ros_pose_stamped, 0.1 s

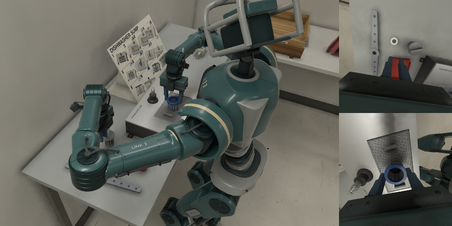R 307 -71 124, -5 -1 -100, -98 -17 5, 56. L 400 278 134, 1 0 -100, 17 -99 0, 17. Base. Camera -138 725 913, 36 -62 -69, -84 -55 6
right_pose: {position: {x: 0.3071, y: -0.0709, z: 0.1241}, orientation: {x: 0.766, y: -0.643, z: -0.018, w: 0.020}}
right_gripper: {position: 0.0562}
left_pose: {position: {x: 0.3997, y: 0.2779, z: 0.1341}, orientation: {x: 0.996, y: 0.087, z: 0.003, w: 0.002}}
left_gripper: {position: 0.0169}
base: {forward: 0.0000, left: 0.0000, turn_left: 0.000}

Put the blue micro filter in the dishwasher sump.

right_pose: {position: {x: 0.3038, y: -0.0716, z: 0.1231}, orientation: {x: 0.766, y: -0.643, z: -0.003, w: 0.000}}
right_gripper: {position: 0.0465}
left_pose: {position: {x: 0.3998, y: 0.2778, z: 0.1340}, orientation: {x: 0.996, y: 0.087, z: 0.003, w: 0.002}}
base: {forward: -0.0001, left: 0.0000, turn_left: 0.000}
